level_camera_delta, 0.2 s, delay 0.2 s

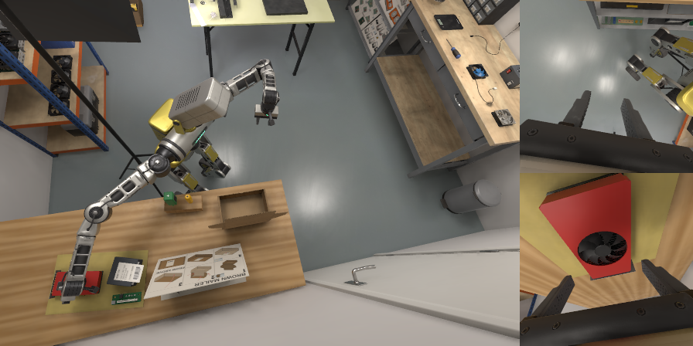R -688 1281 -93, -53 85 0, 1 0 -100, 110. L 158 1093 683, 0 100 0, -100 0 1, 50. Base. Camera 1377, 12 93 34, 99 -13 0

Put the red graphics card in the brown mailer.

R500525501500499500500 B500500500
